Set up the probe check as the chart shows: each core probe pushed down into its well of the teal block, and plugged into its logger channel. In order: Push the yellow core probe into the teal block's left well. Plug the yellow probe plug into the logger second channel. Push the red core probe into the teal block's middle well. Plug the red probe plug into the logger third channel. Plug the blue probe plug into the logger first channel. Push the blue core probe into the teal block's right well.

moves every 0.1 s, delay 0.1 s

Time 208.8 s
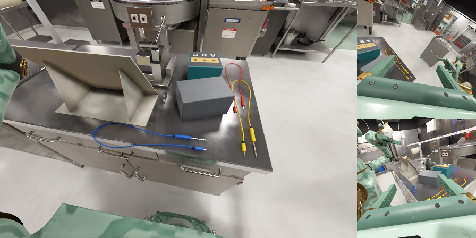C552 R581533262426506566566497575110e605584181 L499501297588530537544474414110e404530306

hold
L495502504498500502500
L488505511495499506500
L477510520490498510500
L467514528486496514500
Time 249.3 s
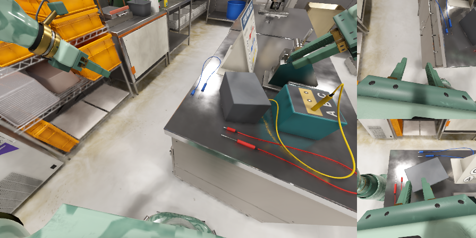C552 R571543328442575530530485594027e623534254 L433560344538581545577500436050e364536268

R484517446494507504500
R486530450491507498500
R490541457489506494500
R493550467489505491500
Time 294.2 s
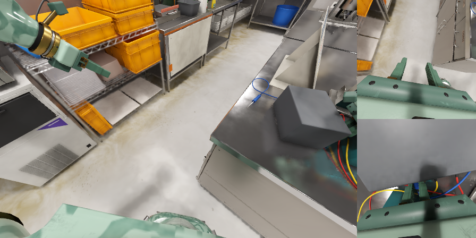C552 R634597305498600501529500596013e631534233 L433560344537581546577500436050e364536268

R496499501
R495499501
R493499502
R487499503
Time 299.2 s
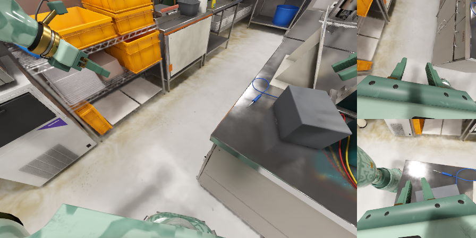C552 R587542315443580517528500596026e629524239 L433560344537581546577500436050e364536268

R500500500
R500499500
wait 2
B500502498
B501506493
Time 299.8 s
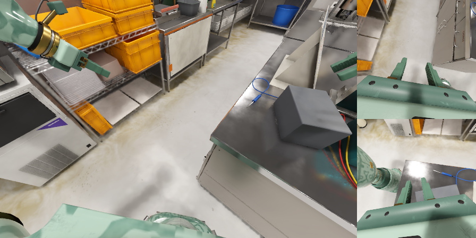C552 R587542315443580517528500596026e629524239 L433560344537581545577500436050e364536268

B501509487
B502513482
B502516477
B502520472
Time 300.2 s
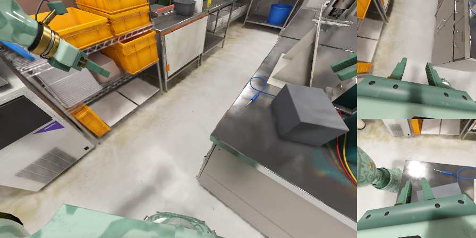C552 R587542315443580517528500596026e628524239 L433560344537581546577500436050e364536268

B503523467
B504526462
B505530458
B505533454
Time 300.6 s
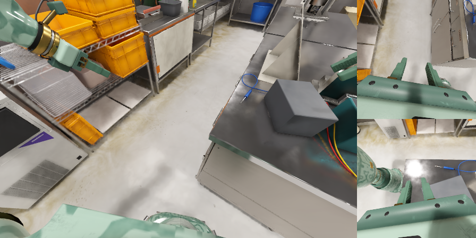C552 R587542315443580517528500596026e628524237 L433560344537581546577500436050e364536271

B506536449
B507539445
B507541441
B507543438
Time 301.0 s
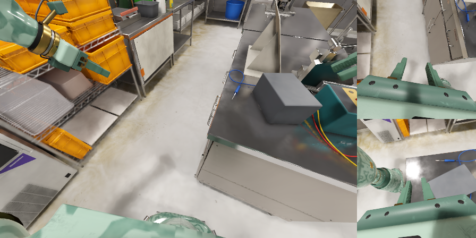C552 R587542315443580517529500596026e629524239 L433560344537581546577500436050e364536268

B508546435
B508548431
B509550428
B510553426
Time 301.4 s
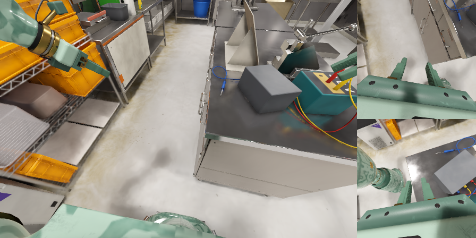C552 R587542315443580517528500596026e629524239 L433560344537581545577500436050e364536268

B510554424
B510555421
B510556419
B511557419
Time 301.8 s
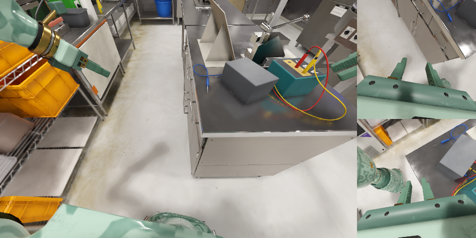C552 R587542315443580517528500596026e629524239 L433560344537581545577500436050e364536268

B511558417
B511559416
B511559416
B511559416
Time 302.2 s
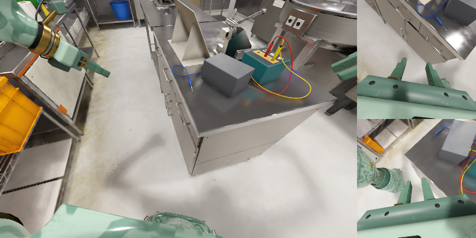C552 R587542315443580517529500596026e629524239 L433560344537581545577500436050e364536268

B512559415
B512558416
B511558418
B510558418
